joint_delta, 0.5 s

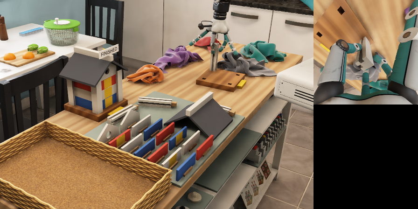R joints 19 63 54 3 62 49, 740 -222 129, 3 4 -100, 35 -94 -3, 42, tips 0 -29 146, 113 -36 129, 17 23 147, -17 23 146, -111 -36 131. Torso joints 799. Base. Camera -343 1144 696, 66 -60 -45, -67 -74 1

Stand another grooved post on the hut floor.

R498454513499533504501t500500500i500500499m500500500r500499500l499500499 B500500500
